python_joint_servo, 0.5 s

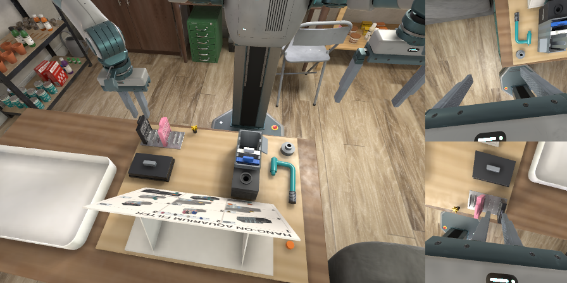R joints 120 62 -122 115 -79 80 43, 526 -376 160, 0 1 -100, 9 -100 -1, 30. L joints 107 52 -84 116 -72 103 -114, 509 272 283, 0 0 -100, 0 -100 0, 128. Torso joints 716. Base. Camera 968 -35 696, -55 -13 -82, -16 99 -5
right.servo_j([2.097, 1.079, -2.121, 2.004, -1.384, 1.393, 0.751])
right.gripper.move(0.030)
left.servo_j([1.872, 0.911, -1.469, 2.020, -1.252, 1.790, -1.987])
left.gripper.move(0.128)
torso.move(0.716)
base.move(0.000, 0.000, 0.000)

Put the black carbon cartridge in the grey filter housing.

right.servo_j([2.095, 1.120, -2.131, 1.994, -1.404, 1.405, 0.792])
